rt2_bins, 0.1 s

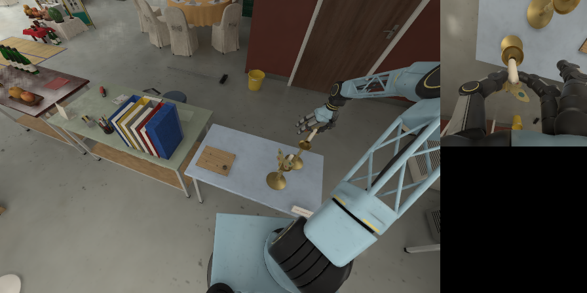R 730 -307 371, 0 3 -100, 6 100 3, 15, tips 0 -22 175, 30 94 176, 0 17 177, -30 95 176. Base. Camera 13 208 1133, 59 4 -81, 7 -100 0

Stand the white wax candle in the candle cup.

0 128 128 128 128 128 128 255 128 128 128 128 128 128 128 128 128 128 128 128 128 128 128
